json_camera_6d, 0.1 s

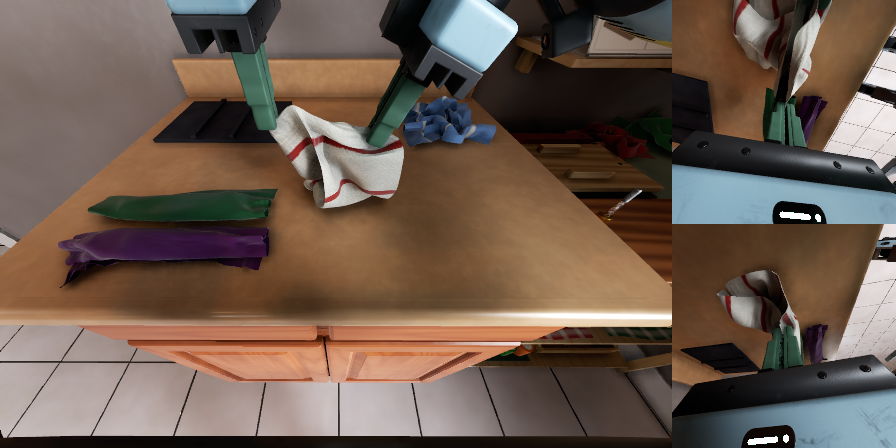R 48 -104 254, -38 55 74, 1 80 -59, 2. L -76 -118 242, 0 56 83, -2 83 -56, 2. Base. Head 0 49. Camera 1157, 0 -66 -75
{"right": {"position": [0.048, -0.104, 0.254], "rotation": [0.925, 0.222, 0.309, 0.005, 0.805, -0.594], "gripper": 0.002}, "left": {"position": [-0.076, -0.118, 0.242], "rotation": [1.000, 0.013, -0.009, -0.016, 0.825, -0.565], "gripper": 0.002}, "base": [0.000, 0.000, 0.000], "head": [0.001, 0.848]}

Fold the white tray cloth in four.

{"right": {"position": [0.048, -0.109, 0.252], "rotation": [0.925, 0.221, 0.308, 0.006, 0.805, -0.594], "gripper": 0.005}, "left": {"position": [-0.076, -0.123, 0.241], "rotation": [1.000, 0.008, -0.015, -0.015, 0.830, -0.557], "gripper": 0.000}, "base": [0.000, 0.000, 0.000], "head": [0.003, 0.848]}
